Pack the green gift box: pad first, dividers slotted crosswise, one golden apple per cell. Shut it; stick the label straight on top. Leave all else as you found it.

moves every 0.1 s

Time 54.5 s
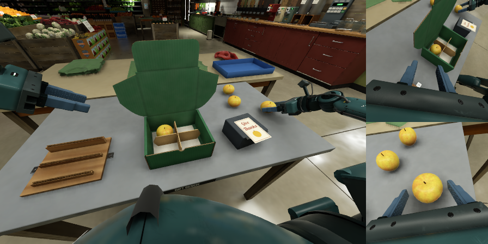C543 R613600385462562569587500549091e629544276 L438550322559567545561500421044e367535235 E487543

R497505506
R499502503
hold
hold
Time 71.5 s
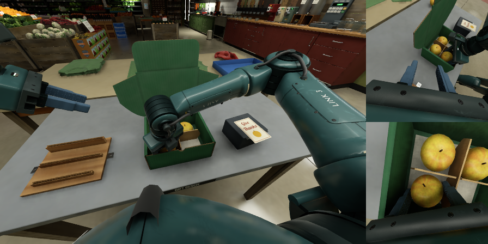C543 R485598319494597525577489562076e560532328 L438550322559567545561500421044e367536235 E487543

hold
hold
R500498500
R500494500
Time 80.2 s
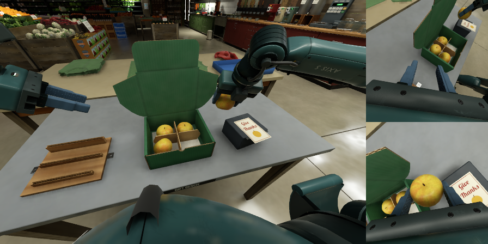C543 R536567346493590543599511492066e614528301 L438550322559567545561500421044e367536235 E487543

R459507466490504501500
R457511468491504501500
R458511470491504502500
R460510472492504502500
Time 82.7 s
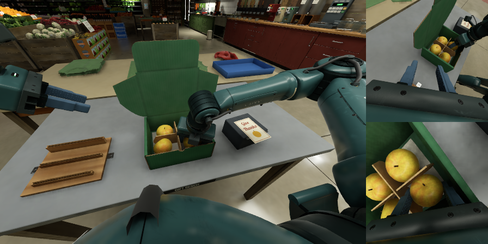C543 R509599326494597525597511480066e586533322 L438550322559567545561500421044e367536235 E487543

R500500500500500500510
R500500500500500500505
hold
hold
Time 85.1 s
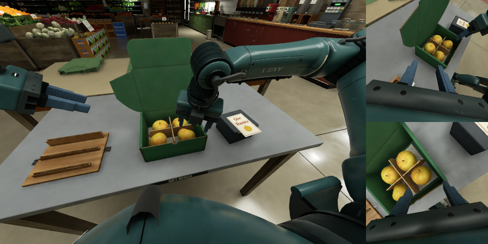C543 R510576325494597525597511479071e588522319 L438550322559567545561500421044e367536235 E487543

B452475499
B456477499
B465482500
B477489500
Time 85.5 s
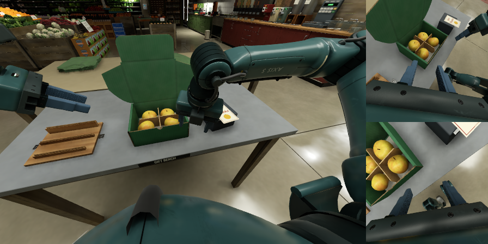C543 R509576325494596526597512480071e587522319 L438550322559567546561500421044e367536236 E487543

hold
hold
hold
hold
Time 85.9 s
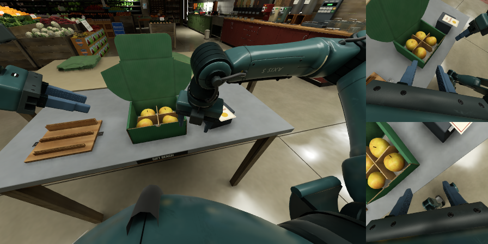C543 R510576325494597525597511479071e588522319 L438550322559567545561500421044e367536235 E487543

hold
hold
R500500501500500500495 L499500501
R501500502501498500500 L496500506500501500500
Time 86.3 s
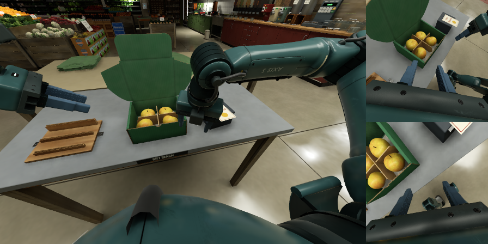C543 R509576325494597525597511479071e588522319 L438550322559567545561500421044e367536235 E487543

R502499505502495500495 L491499514500502501500
R503499509503490501500 L484498526499504502500
R504499513505486501495 L479496536499505503500
R506499516506484501500 L476493542498506504500
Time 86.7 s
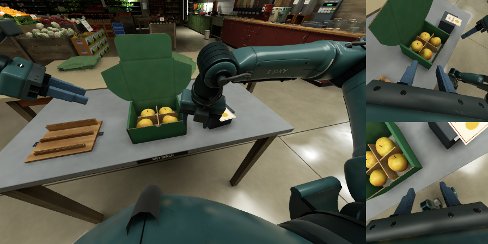C543 R510575328490595528599513491058e592523317 L433549330560568542558500418044e369535244 E487543

R506498516506484502495 L476491544497507505500
R506498516505483502500 L479491546497507505500
R506498516505483501495 L483493547497507505500e527485549
R506497516506484501500 L488496545498507505500
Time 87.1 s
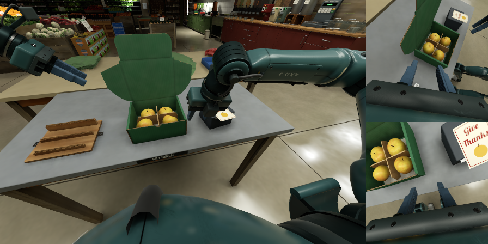C543 R513574335479592533597515520047e600527313 L422546352559575531547500412044e378531265 E487543

R506496516506485501497 L492497542498507505500
R507495517505484501500 L496499534498505504500
R508493519504483502500 L498500524499503502500
R509492519504483502500 L498500513500502501500
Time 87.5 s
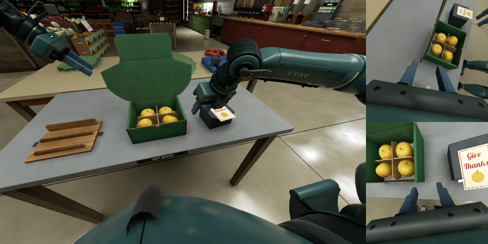C543 R516572343469589533589514544044e606530309 L420545367557578524539499408044e393526282 E487543

R509491520505482501500 L499500505
R509491520505482501500
R509491520504482502500
R510491520504483502500e506501494
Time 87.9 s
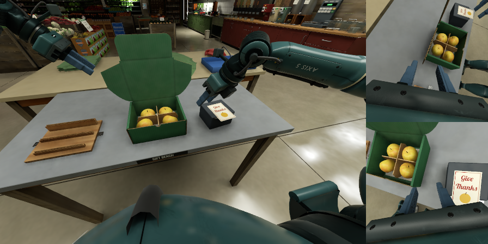C543 R520569351460587530576513564044e611533305 L420545368557579523539499408044e395526284 E487543

R510491520505482501500
R508490521505482501500
R505489522504482501500
R500486524504482501500
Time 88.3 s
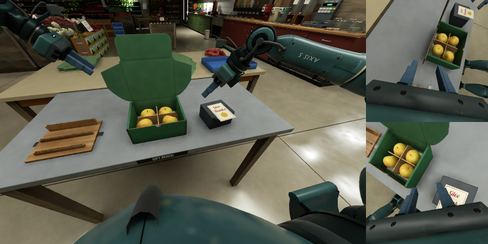C543 R524564361450584522553509585044e611534305 L420545368557579524539500408044e395526283 E487543

R496484527504482502500
R492482530504482502500
R490481532504483502500
R489480532503483502500
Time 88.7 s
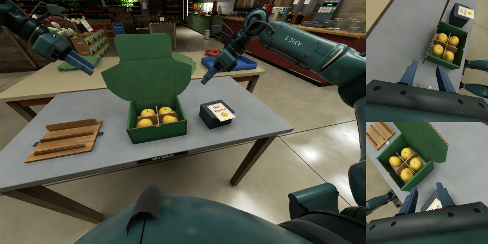C543 R521557372444582513531506595044e601533314 L420545368557579524539500408044e395526283 E487543

R489480532503482502500
R490481531504483501500
R491483529504485501500
R493486523503488501500 L500500500
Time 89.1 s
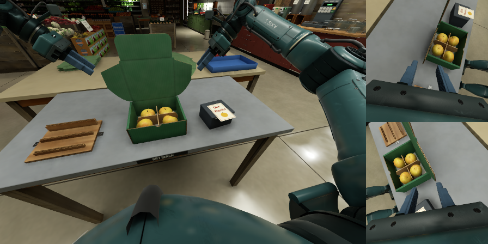C543 R516548387439580500502502600044e581528323 L420545368557579524539500408044e395526283 E487543

R495490516502492501500
R498495509501496501500
hold
R501500501
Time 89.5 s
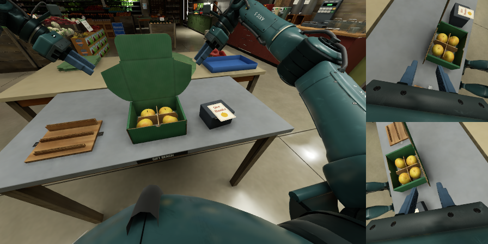C543 R515545391438579496494501600044e570526326 L420545368557579524539500408044e395526284 E487543

hold
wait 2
R500500501
L499500501
R499500501
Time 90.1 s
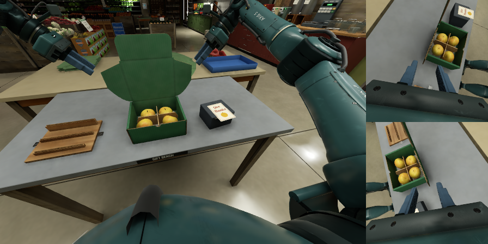C543 R515545392438579496494501600044e570525326 L420545368557579524539500408044e395526284 E487543

hold
hold
R500501500 L501501500
R497505499 L503505501
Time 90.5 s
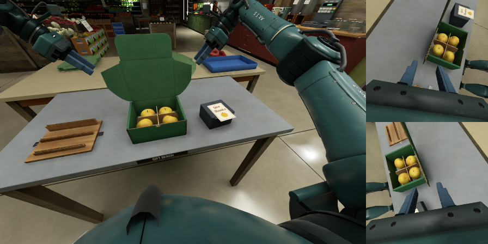C543 R514545392439579496494501600044e569525326 L420546368557579524539500408044e395526284 E487543

R493510498 L507510502
R488516497 L512516504
R484521495 L516520506
R483523495 L516522505
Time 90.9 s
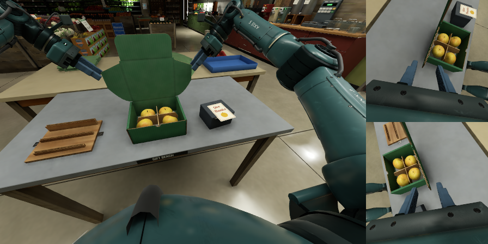C543 R510551391439579496494501600044e572530326 L424551370557579524539500408044e395529284 E487543

R485520497 L515520504
R489514498 L510514502500499500500
R493509498 L507508502
R497504499 L503504501
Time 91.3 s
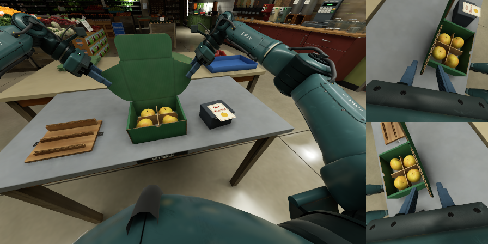C543 R505558389439579496494501600044e572533326 L429558371557579524539500408044e394532284 E487543

R499501500 L501502500
hold
R500500500500500500460 L500500500500500500460
R500500500500500500460 L500499500500500500460
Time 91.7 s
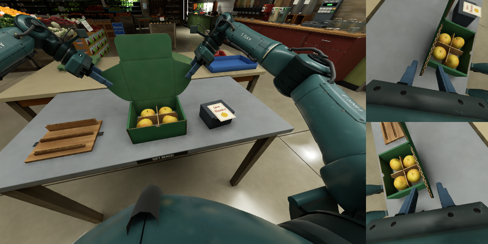C543 R504559389439579496494501600041e572533327 L430559371557579524539500408044e394533284 E487543

R500500500500500500460 L500499500500500500460
hold
hold
L500500500500500500462
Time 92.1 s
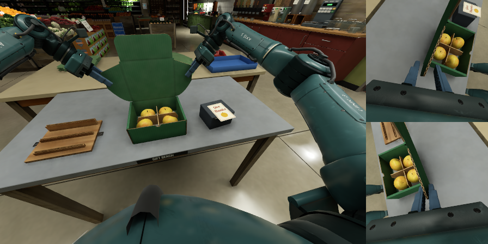C543 R504559389439579496494501600006e572533327 L430559371557579524539500408029e394532284 E487543

hold
hold
hold
hold
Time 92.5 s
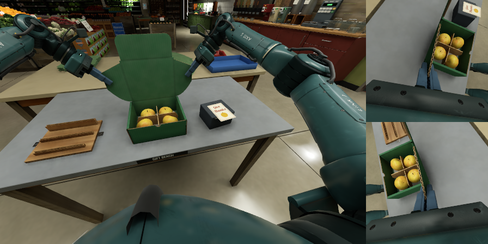C543 R504559389439579495494501600003e572533327 L430559371557579524539499408002e394532284 E487543

hold
hold
R500500499501503500500 L501501500500497501500
R500500498501506500500 L502501498500494501500
R500500495501511500500e522498494 L503501495501490501500
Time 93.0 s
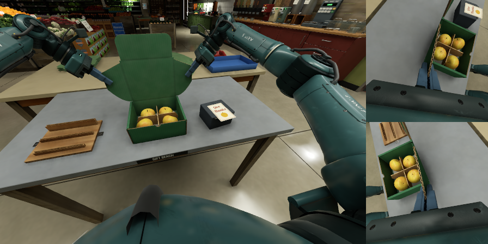C543 R504559388438579498498500600002e575534326 L430559371556579526543500410002e392533283 E487543

R499500492501515500500 L505501493501485501500
R499500490501518500500 L506501491500483500500
R498500490501518500500 L507501491500482500500e484493481
R497500490500518500500 L507501492500482500500e488490484
